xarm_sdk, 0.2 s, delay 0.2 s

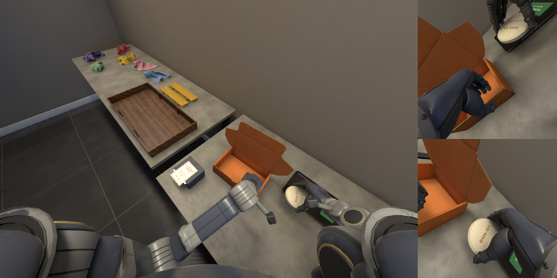R 279 -375 913, 6 18 -98, 95 -31 0, 94, tips 15 -5 125, 21 103 125, 4 104 125, -13 99 122, -28 100 104. L 313 -179 894, 7 7 -99, -69 73 0, 30, tips 15 -24 125, 21 -69 125, 4 -69 125, -13 -70 122, -28 -72 109. Base. Head 0 52. Camera 108 -2 1525, 62 0 -78, 0 -100 0
right.set_servo_cartesian([279.0, -375.0, 912.9, 179.8, -11.1, 71.8])
right.set_gripper_position(832)
right.move_thumb(15.4, -5.3, 124.7)
right.move_index(21.3, 103.0, 125.1)
right.move_middle(4.2, 104.5, 125.3)
right.move_ring(-12.7, 99.4, 121.7)
right.move_little(-28.1, 100.4, 104.4)
left.set_servo_cartesian([313.3, -179.0, 893.8, 179.9, 5.9, -136.7])
left.set_gripper_position(266)
left.move_thumb(15.1, -24.4, 124.6)
left.move_index(20.7, -69.5, 125.3)
left.move_middle(4.3, -69.3, 125.4)
left.move_ring(-12.9, -70.5, 121.9)
left.move_little(-27.7, -72.0, 109.0)
base.move(0.0, 0.0, 0.0)
head.move(0.0, 51.5)

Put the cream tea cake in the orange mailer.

right.set_servo_cartesian([262.6, -284.6, 929.0, 177.4, -16.5, 97.9])
right.set_gripper_position(702)
right.move_thumb(14.8, 15.0, 126.8)
right.move_index(19.5, 90.1, 128.1)
right.move_middle(3.9, 100.3, 125.5)
right.move_ring(-11.7, 94.8, 122.9)
right.move_little(-28.1, 99.9, 104.9)
left.set_servo_cartesian([322.0, -153.8, 937.4, 182.0, 5.0, -136.7])
left.set_gripper_position(273)
left.move_thumb(15.0, -24.2, 124.6)
left.move_index(20.6, -70.2, 125.3)
left.move_middle(4.3, -69.5, 125.4)
left.move_little(-27.7, -72.2, 109.0)
